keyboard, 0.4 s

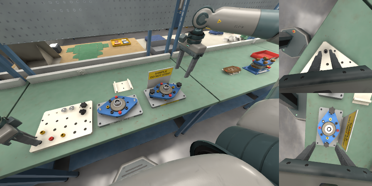R 260 333 483, 0 100 0, -32 0 95, 84. L -510 488 130, 0 100 0, -90 0 44, 32. Base. Camera 526, 0 74 67, 100 0 0

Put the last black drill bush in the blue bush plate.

L> f15
